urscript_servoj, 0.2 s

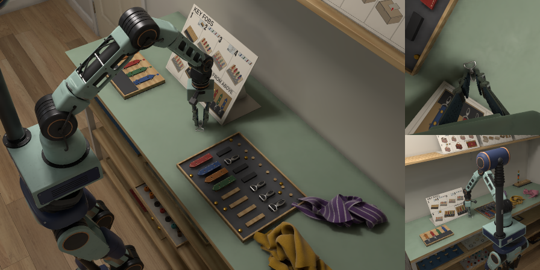R joints 10 46 15 98 -17 39 -39, 547 14 871, 0 0 -100, -80 60 1, 17. Torso joints 405. Base. Camera -196 -1124 2211, 38 58 -72, 83 -55 0
servoj([0.1713, 0.8069, 0.2667, 1.7027, -0.3041, 0.6774, -0.6771])
rq_move(223)
set_torso([0.405])
set_base([0.000, 0.000, 0.0000])

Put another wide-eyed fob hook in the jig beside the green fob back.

servoj([0.1789, 0.7759, 0.2770, 1.7053, -0.2950, 0.7050, -0.6840])
rq_move(234)
